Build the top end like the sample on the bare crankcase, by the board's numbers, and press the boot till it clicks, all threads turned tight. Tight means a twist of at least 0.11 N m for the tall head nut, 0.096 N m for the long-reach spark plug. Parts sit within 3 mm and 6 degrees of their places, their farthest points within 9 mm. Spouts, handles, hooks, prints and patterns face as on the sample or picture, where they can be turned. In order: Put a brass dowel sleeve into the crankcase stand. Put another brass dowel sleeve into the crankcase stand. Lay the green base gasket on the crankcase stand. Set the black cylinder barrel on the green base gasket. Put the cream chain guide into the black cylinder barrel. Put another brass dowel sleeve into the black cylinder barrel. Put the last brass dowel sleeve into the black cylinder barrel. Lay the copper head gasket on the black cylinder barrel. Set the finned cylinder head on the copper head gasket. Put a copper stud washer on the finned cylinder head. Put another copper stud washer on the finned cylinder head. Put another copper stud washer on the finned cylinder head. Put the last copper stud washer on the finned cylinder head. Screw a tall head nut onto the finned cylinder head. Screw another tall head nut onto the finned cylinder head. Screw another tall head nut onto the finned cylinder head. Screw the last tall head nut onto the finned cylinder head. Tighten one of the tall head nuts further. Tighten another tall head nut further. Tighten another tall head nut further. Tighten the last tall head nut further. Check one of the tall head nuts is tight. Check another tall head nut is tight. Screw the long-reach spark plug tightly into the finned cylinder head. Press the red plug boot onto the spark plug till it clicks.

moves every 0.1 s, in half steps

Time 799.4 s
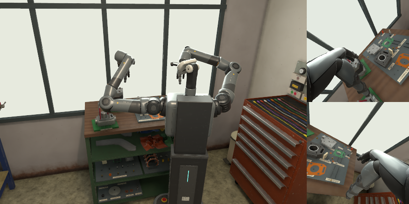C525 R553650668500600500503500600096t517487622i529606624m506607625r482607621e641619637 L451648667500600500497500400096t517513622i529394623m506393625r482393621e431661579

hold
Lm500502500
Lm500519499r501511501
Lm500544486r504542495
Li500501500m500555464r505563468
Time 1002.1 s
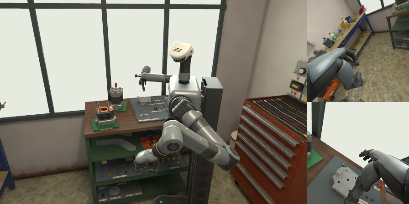C525 R479700744499600500486500599096t516473615i531620615m506621616r481621612e567657682 L496668435500600500597500475010t518472607i526435609m506456575r487460567e587667459

R508586513501514498500e489520496
R501566503
R501540498
R501518498
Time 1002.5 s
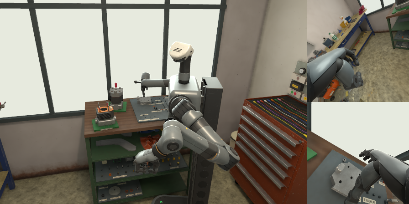C525 R480714746500600500492500600096t516473615i531620615m506621616r481621612e565660681 L496668435500600500597500475010t518472607i526435609m506456575r487460567e587667459

R501508498
R500504500
R500502500
hold
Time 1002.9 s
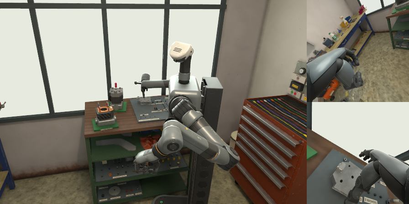C525 R480715746500600500492500600096t516473615i531620615m506621616r481621612e565661681 L496668435500600500597500475010t518472607i526435609m506456575r487460567e587667459

hold
R502514501
R502532501
R502544501
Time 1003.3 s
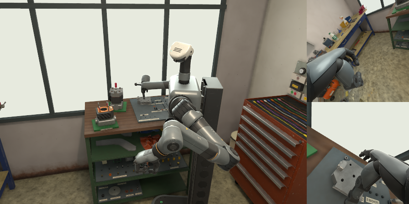C525 R481719746500600500492500600096t516473615i531620615m506621616r481621612e565662681 L496668435500600500597500475010t518472607i526435609m506456575r487460567e587667459

R500546500
R500544500
R500540500
R500532500
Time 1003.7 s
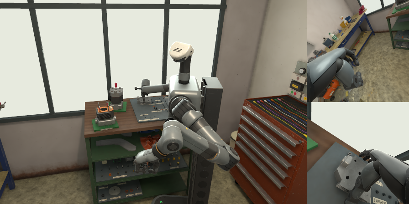C525 R481729746500600500492500600096t516473615i531620615m506621616r481621612e563666679 L496668435500600500597500475010t518472607i526435609m506456575r487460567e587667459

R500520500
R500512500
R500506500
R500502500e499494504
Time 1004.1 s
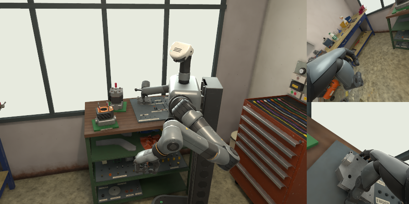C525 R481731746500600500492500600096t516473615i531620615m506621616r481621612e563668679 L496668435500600500597500475010t518472607i526435609m506456575r487460567e587667459

hold
R500500500500502500500
hold
hold
Rt500503501i500497502m500497502r500496502
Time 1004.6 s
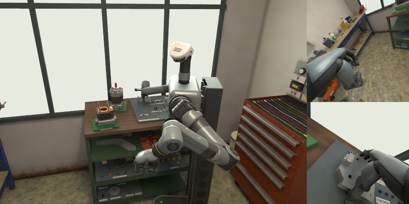C525 R481731746500600500493500600096t516473615i531620615m506621616r481621612e563667679 L496668435500600500597500475010t518472607i526435609m506456575r487460567e587667459

Rt501506502i499494504m500495504r501494504
Rm500495504
Rt500505502i499495503m500494503r500496503
Rt500505502i500499500m500494503r501495503
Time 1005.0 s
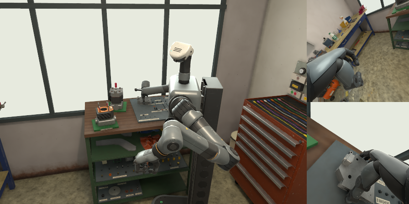C525 R481731746500600500493500600096t517479617i530615618m506614621r481615617e563667679 L496668435500600500597500475010t518472607i526435609m506456575r487460567e587667459

R500500500500498500500t500504502i500500499m500494503r501495503
Ri500501500m500495503r501495503
Rt500502501i500499501m500499500
Rt500514504i500492503m500496500r500497501
